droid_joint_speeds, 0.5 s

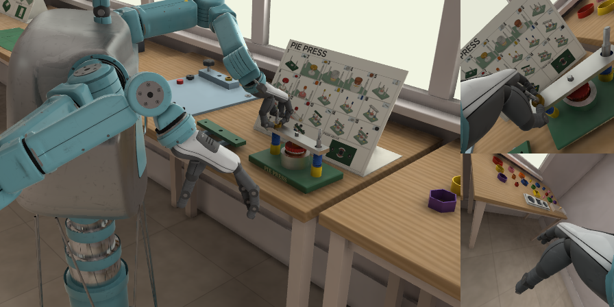R joints 114 128 -78 140 -95 81 -152, 270 -479 222, 0 0 -100, 96 -29 0, 96, tips 15 -12 123, 21 106 124, 4 106 125. L joints 108 24 -110 112 56 -85 124, 514 98 100, 5 -9 -99, -88 -48 0, 12, tips 17 -28 107, 18 -65 108, 7 -45 63. Torso joints 282. Base. Camera 165 -1267 710, 14 89 -44, 99 -15 1

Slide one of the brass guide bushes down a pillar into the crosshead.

[0.00, 0.00, 0.00, 0.00, 0.00, 0.00, 0.00, 0.00, 0.000, 0.000, 0.000, 0.000, 0.000, 0.000, 0.000, 0.000, 0.000, 0.00, 0.00, 0.00, 0.00, 0.00, 0.00, 0.00, 0.77, -0.002, 0.022, 0.002, -0.003, -0.022, -0.002, 0.000, 0.002, 0.008, 0.000, 0.000, 0.000, 0.000]
